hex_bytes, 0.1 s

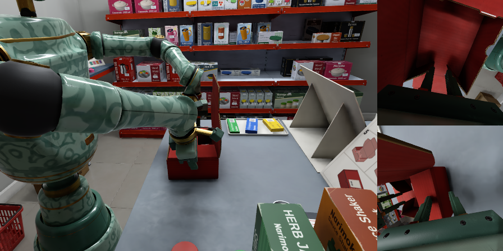R 3 368 574, 17 87 45, -1 46 -89, 42. L 3 381 776, 0 100 -2, -100 0 -1, 27. Base. Camera 1301, -1 41 91, 100 3 0

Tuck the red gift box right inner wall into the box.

7ED80A8607968A77D393F800800800800800800BF4800800800
